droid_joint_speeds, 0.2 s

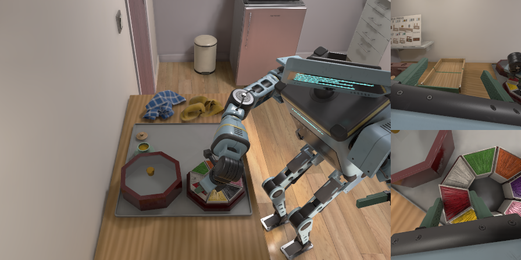R joints 130 -12 -103 46 -99 103 127, 620 -8 81, 16 -47 -87, -94 -33 0, 56. L joints 36 63 57 129 -96 68 -7, 430 453 388, 97 -25 -7, -26 -92 -30, 110. Torso joints 319. Base. Camera 954 577 970, -34 -66 -67, -89 45 0

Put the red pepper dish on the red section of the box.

[-0.09, -0.05, -0.05, -0.12, -0.04, -0.08, -0.04, 0.54, 0.00, 0.00, 0.00, 0.00, 0.00, 0.00, 0.00, 0.00, 0.000, 0.000, 0.000, 0.00]
